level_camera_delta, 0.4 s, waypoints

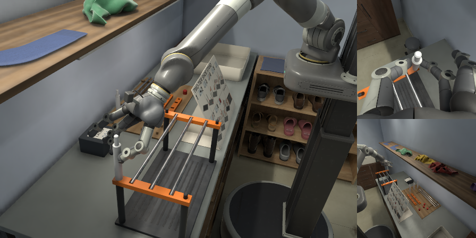R -134 527 642, -53 71 -46, -67 -2 74, 17, tips 0 -22 175, 30 95 176, 0 18 177, -30 95 177. Base. Camera 820, 3 54 84, 100 -5 0

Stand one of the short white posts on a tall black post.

R502498502500500500503t500498500i500500500m500502500r500500500 B500500500
